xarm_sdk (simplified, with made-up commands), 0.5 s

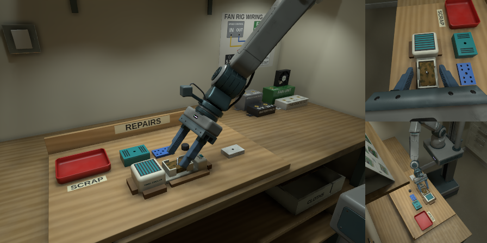R 435 433 74, -5 63 -77, 100 9 1, 60. Base. Camera -19 617 387, 84 -36 -41, -40 -92 0
arm.set_servo_cartesian([434.7, 432.9, 74.1, 179.4, -39.2, 95.3])
arm.set_gripper_position(460)
base.move(0.0, 0.0, 0.0)

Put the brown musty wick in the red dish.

arm.set_servo_cartesian([435.1, 433.0, 56.9, 179.4, -39.3, 95.3])
